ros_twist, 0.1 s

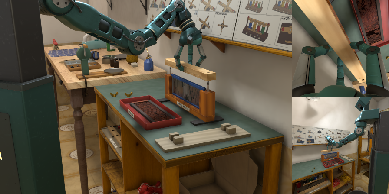R 581 -240 188, 0 0 -100, 16 99 0, 46, tips 0 -28 151, 32 19 152, -24 14 150. Base. Camera -702 -752 481, 83 47 -29, 48 -87 -3

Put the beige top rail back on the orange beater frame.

twist: {linear: {x: 0.000, y: -0.001, z: -0.039}, angular: {x: 0.00, y: 0.00, z: 0.00}}
gripper: {position: 0.031}
thumb: {thumb_x: 0.000, thumb_y: 0.000, thumb_z: 0.000}
index: {index_x: 0.000, index_y: 0.000, index_z: 0.000}
middle: {middle_x: 0.000, middle_y: 0.000, middle_z: 0.000}
cmd_vel: {linear: {x: 0.000, y: 0.000}, angular: {z: 0.00}}
